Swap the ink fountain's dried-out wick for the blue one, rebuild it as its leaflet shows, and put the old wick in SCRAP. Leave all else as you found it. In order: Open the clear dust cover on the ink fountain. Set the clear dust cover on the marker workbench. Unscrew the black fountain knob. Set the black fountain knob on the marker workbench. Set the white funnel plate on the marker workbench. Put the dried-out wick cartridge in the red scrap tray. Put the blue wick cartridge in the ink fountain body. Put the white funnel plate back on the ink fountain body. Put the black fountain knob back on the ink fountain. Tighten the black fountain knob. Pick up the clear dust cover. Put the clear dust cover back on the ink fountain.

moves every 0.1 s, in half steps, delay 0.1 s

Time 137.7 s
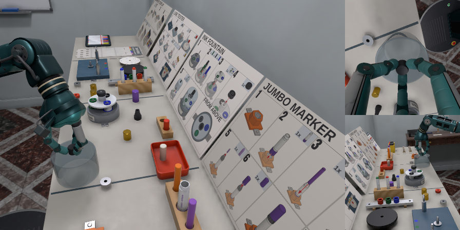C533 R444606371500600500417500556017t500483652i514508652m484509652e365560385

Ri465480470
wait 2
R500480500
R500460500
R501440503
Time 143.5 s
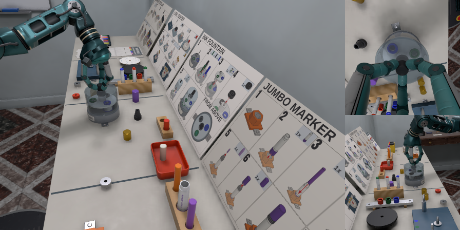C533 R445598444500600500413500550017t500483652i514508652m484509652e382554408

Rt500499500i501500500m499500500
Rt500499499i501501499m499501499
Rt500499499i501501499m499501499
Rt500495500i506503500m495503500
Rt500491500i510506500m493504500
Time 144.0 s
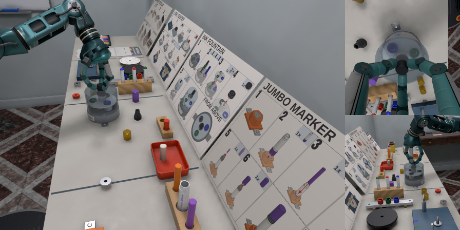C533 R445598444500600500413500550022t500480652i516509652m483510652e382554408

Ri508504500
Rt500496500m497502500
hold
hold
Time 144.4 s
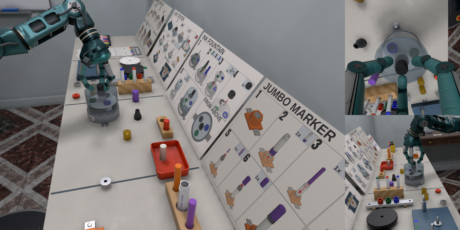C533 R445598444500600500413500550040t500471652i525514652m476514652e382554408

R501486498m498501500
R501468498t500496500i503502500m496502500
R501452496t500491500i508505500m491505500
R499444490
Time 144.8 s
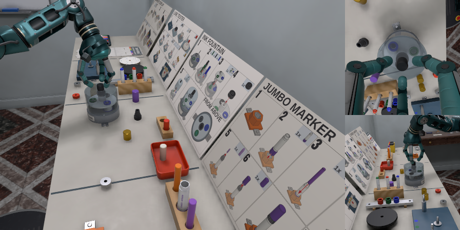C533 R445594444500600500413500550044t500469652i526515652m474515652e383553409

R500442478
R499444468t500498500
R499458473
R499474483
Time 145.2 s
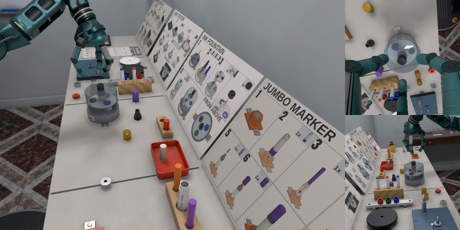C533 R444581438500600500413500550059t500462652i533519652m467519652e385553408

R500488493
hold
hold
hold
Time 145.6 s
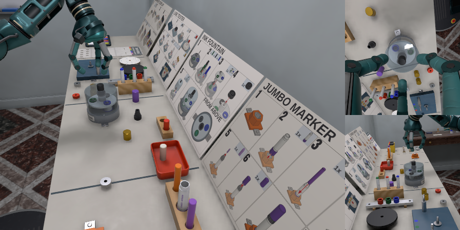C533 R444579437500600500413500550059t500462652i533519652m467519652e385553408

hold
hold
hold
hold
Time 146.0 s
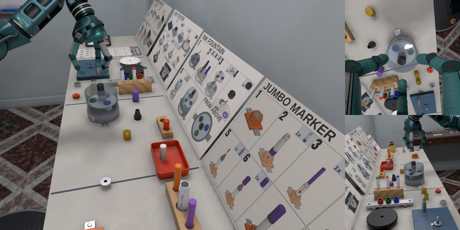C533 R444579437500600500413500550059t500462652i533519652m467519652e385553408

hold
hold
hold
hold
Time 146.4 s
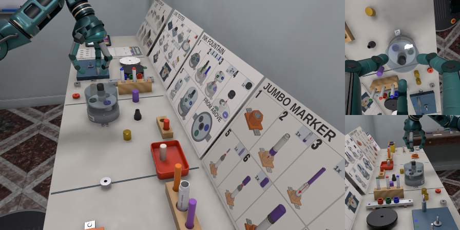C533 R444579437500600500413500550059t500462652i533519652m467519652e385553408

done
